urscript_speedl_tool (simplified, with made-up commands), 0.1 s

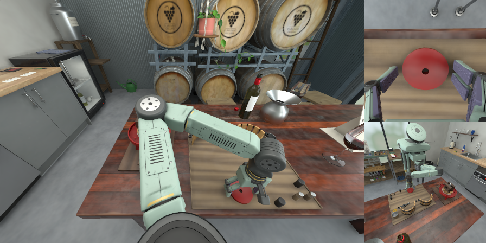R 239 529 197, 0 100 0, -100 0 1, 104. Base. Head 0 40. Camera 554, 0 64 77, 100 0 0

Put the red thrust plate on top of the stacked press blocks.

speedl(in_tool([0.000, 0.000, 0.000, 0.00, 0.00, 0.00]), a=5)
rq_move(94)
set_base([0.000, 0.000, 0.00])
set_head([0.00, 0.00])
